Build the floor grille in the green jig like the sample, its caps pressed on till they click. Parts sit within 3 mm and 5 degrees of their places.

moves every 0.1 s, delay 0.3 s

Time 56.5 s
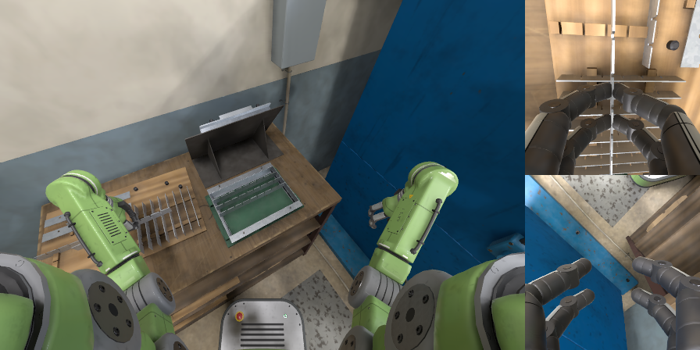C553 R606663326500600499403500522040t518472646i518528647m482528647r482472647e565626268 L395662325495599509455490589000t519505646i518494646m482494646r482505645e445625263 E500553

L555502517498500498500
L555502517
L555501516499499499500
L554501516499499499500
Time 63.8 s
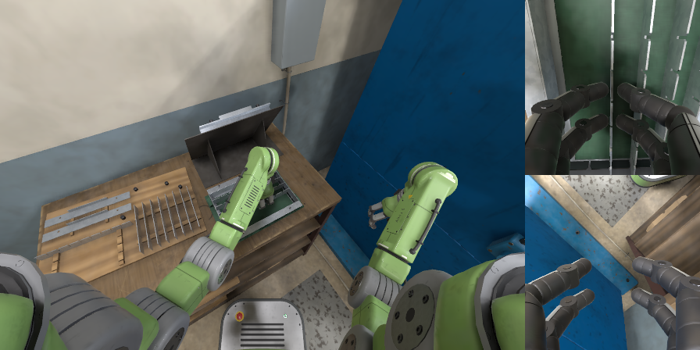C553 R605663326500600499403500522040t518472646i518528647m482528647r482472647e565627268 L498672354497600503452496588008t519512646i518488647m482489646r482512646e470627285 E500553

L451500490
L449501490
L448502489
L449502489499501500500
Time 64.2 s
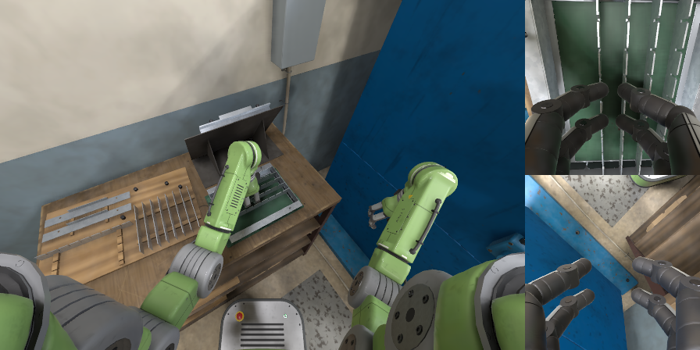C553 R605663326500600500403500522040t518472646i518528647m482528647r482472647e565627268 L483667351498600503453496588008t519512646i518488647m482489646r482512646e462627279 E500553

L449502489
L449502489
L448502489
L448501489499501501500
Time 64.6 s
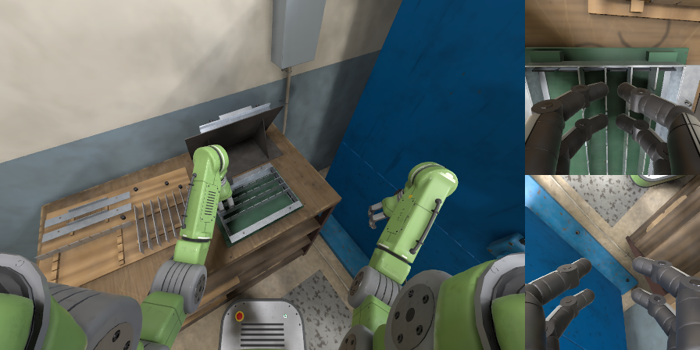C553 R605663326500600500403500522040t518472646i518528647m482528647r482472647e565627268 L457667345499600503453497588008t519512646i518488647m482489646r482512646e455627271 E500553

L449501489
L449502489499500501500
L449502489
L448501489499500501500
